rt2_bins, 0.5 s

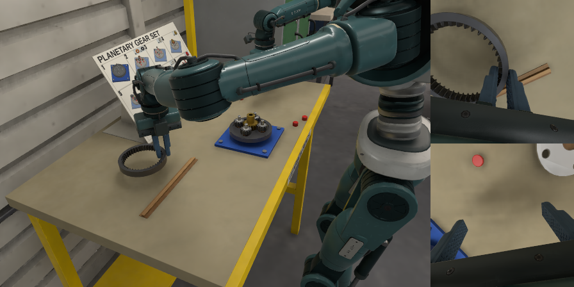R 410 -244 87, 1 1 -100, -26 -97 -1, 110. L 526 239 56, -1 0 -100, -68 -73 1, 14. Base. Camera 58 828 563, 39 -74 -55, -90 -44 -4

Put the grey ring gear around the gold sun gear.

0 155 48 113 127 129 126 0 75 56 148 129 127 126 241 128 128 128
